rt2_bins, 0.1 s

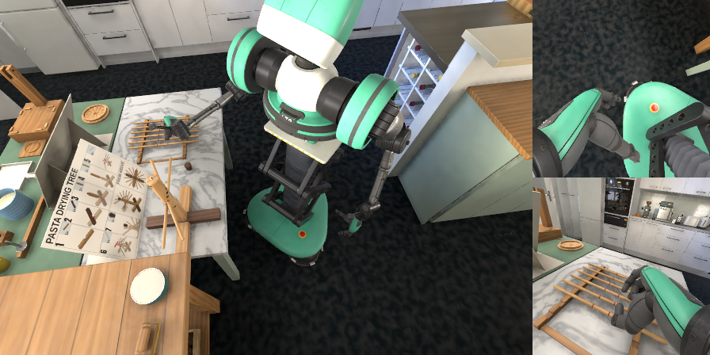R 277 -572 868, 27 -47 -84, -61 -76 23, 12, tips 17 27 107, 17 66 108, 7 44 74, -10 40 66, -21 39 60. L -1 282 519, -5 -69 -72, -48 -62 62, 96, tips 15 12 123, 21 -106 124, 4 -106 125, -13 -107 122, -28 -104 102. Base. Camera 579 313 1718, -40 -35 -85, -63 78 -3

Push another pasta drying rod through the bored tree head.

0 123 127 117 127 129 122 222 128 128 128 128 128 128 128 128 128 128 128 128 128 128 128 128 128 128 128 128 128 0 128 128 128 128 128 128 128 128 128 128 128 128 128 128 128 128 128 128
